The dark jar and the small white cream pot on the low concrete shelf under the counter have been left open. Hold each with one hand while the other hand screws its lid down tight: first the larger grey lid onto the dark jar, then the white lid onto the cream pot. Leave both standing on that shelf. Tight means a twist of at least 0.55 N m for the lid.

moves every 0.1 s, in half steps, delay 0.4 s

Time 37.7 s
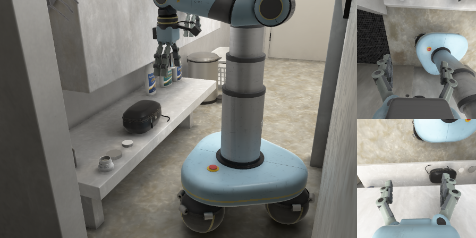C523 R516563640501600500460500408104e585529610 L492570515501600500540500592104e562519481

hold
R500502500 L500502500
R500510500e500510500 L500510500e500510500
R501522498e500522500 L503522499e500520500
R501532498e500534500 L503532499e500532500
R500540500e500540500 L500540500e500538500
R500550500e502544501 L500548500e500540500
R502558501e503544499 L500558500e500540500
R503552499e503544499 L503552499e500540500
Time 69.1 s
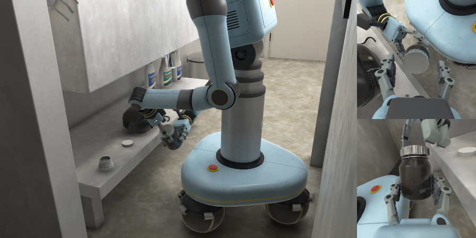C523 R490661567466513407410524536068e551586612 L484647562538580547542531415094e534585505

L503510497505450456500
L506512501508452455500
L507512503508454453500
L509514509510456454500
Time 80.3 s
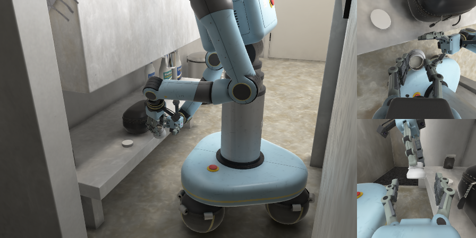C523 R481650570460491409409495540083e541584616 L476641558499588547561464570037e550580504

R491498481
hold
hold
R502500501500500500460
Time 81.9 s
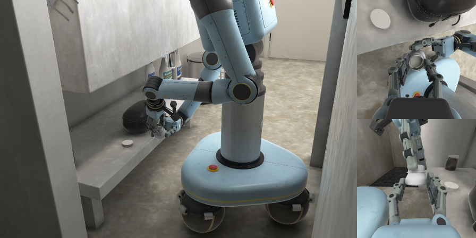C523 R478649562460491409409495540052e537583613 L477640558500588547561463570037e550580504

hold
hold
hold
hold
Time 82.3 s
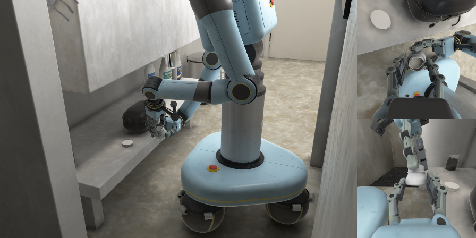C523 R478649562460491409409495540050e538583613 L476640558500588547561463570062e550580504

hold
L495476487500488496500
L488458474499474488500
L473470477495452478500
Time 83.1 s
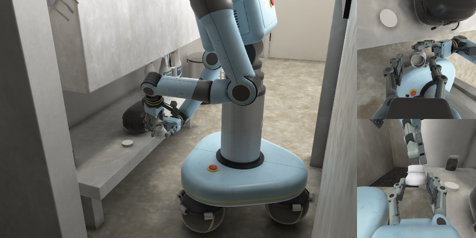C523 R478649562460491409409495540050e537583613 L474635555498589545545460580063e548580500

L439566509485418462500
L437552508480418462500
L436530510476418467503
L439498514475418473500
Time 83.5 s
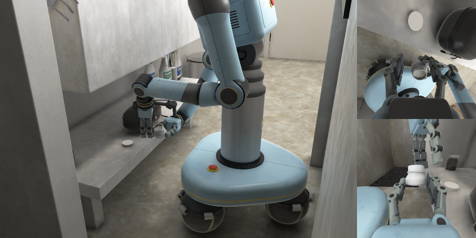C523 R478649562460492409409495540050e538583613 L463644555499593536484464592063e537584504

L446478512473422481500
L457476511477434487500
L473490512484452492500
L486498507490474498500
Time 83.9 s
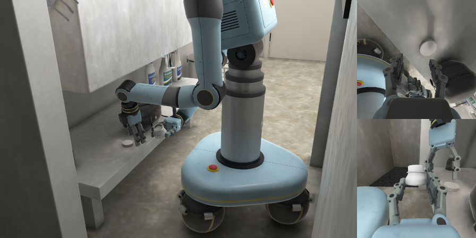C523 R478649562460491409409495540050e538583613 L452651557504597524434485574064e523587511

hold
L500500500500498500500
hold
hold
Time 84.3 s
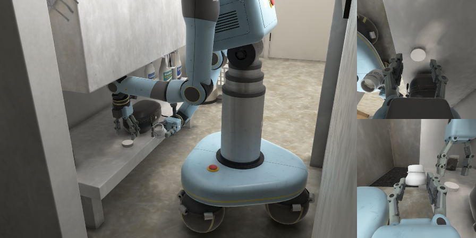C523 R478649562460491409409495540050e537583613 L444648560505599511409500541066e513586522

hold
L501522503
L499544506
L498552508
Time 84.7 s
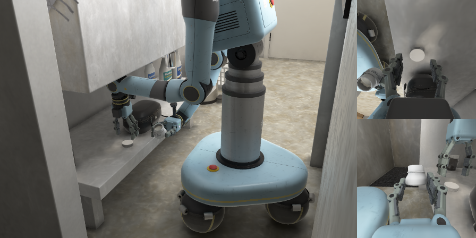C523 R478649562460491409409495540050e537583613 L443648560505599511408500540066e513586522

L499542506
L503524503
L502508501
hold
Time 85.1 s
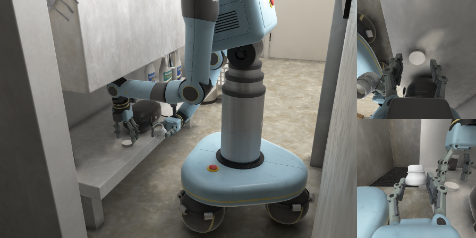C523 R478649562460491409409495540050e538583613 L443655561505599511408500540066e511586522

L500498500500500500467
hold
hold
hold
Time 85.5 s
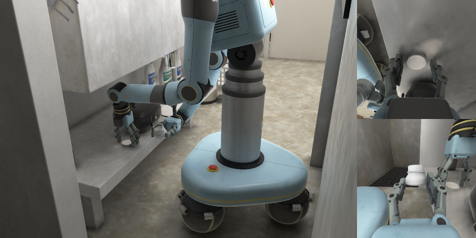C523 R478649562460491409409495540050e537583613 L444659561505599511408500540066e511586523

hold
hold
hold
hold
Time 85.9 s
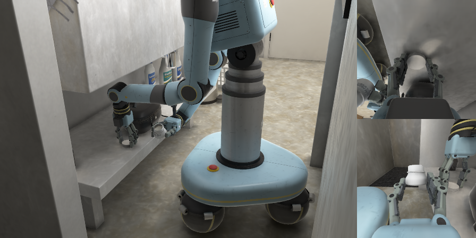C523 R478649562460491409409495540050e537583613 L443658561505599511408500540045e511586523

L509470495505496498500
L519440487514486493500
L538426469534470485500
L560430457552456478500
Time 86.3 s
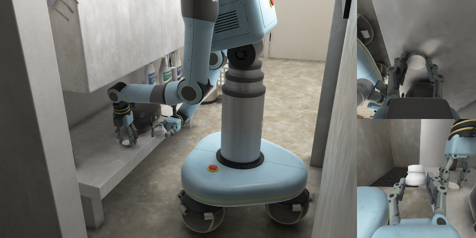C523 R478649562460491409409495540050e537583613 L444658561505599511408500540045e511586523

L578432455558448479500
L588432468550444481500
R500500500 L596444492525438474500
L600464513501436465500
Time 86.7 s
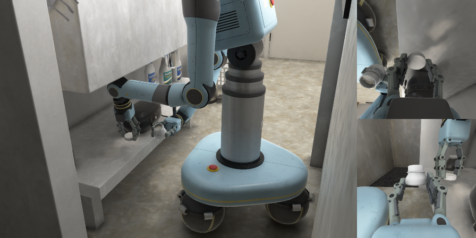C523 R478649562460491409409495540050e537583613 L449647557508596527403501526045e515587515

L579490524489450466500
L553506523489468475500
L527510513493484486500
L511504505
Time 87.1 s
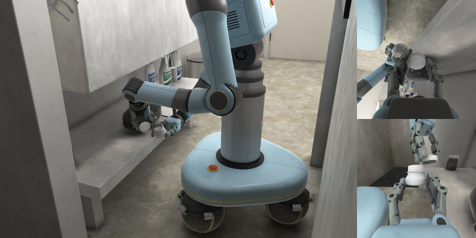C523 R478649562460491409409495540050e537583613 L469634553505585553403517480045e538582489

hold
hold
hold
hold
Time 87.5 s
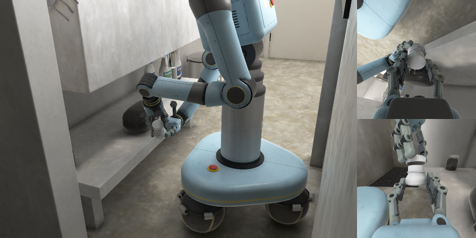C523 R478649562460491409409495540050e537583613 L476636556507587549410526465045e545581498

hold
L500502500501498498500
L497502501
L497502501500498500500
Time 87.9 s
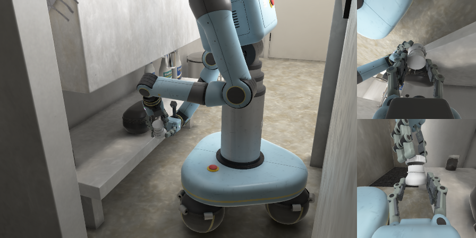C523 R478649562460491409409495540050e537583613 L476635556507587549410526465045e545581498

hold
hold
hold
hold
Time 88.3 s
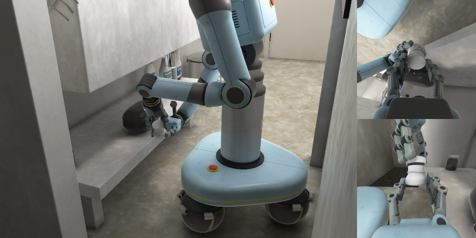C523 R478649562460491409409495540050e537583613 L476636556507587549411527464045e545581498

hold
hold
L502500501
L504504502
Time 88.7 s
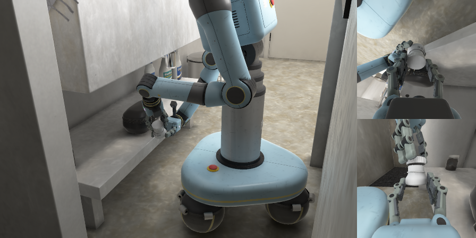C523 R478649562460491409409495540050e537583613 L476636556506587549411527464045e545581498

L503508503
L502510505
L502510505
L503510503
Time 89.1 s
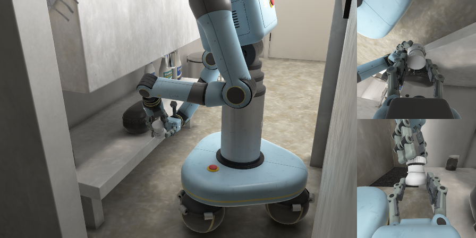C523 R478649562460491409409495540050e537583613 L476636556506587549411527464045e545581498

L501506503
L502502501501500498500
hold
hold
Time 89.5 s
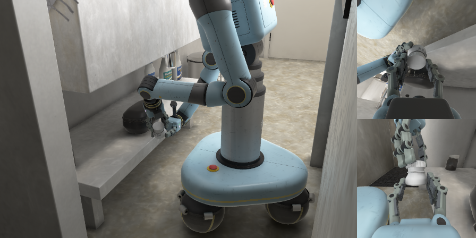C523 R478649562460492409409495540050e537583613 L477639557506587549411526464045e546581500

hold
L502500501500500500510
L502502501500500500508
L499500502
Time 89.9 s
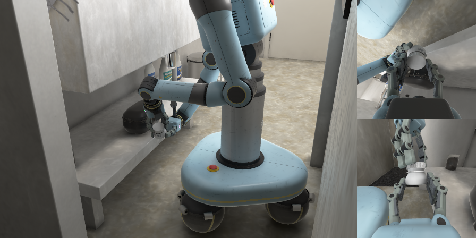C523 R478649562460492409409496540050e537583613 L477639557506587549411527464045e546581499

hold
L500498500496502498500
L500500500487506494500
L499500502479508493479
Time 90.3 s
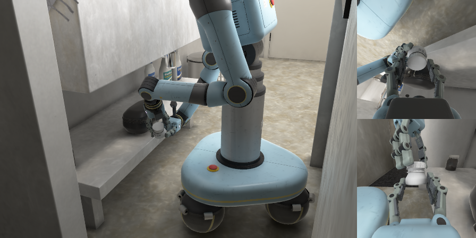C523 R478649562460491409409495540050e537583613 L477639557506587549411527464053e546581500

L502500501485506495500
hold
L501500498498500499500
L500500500
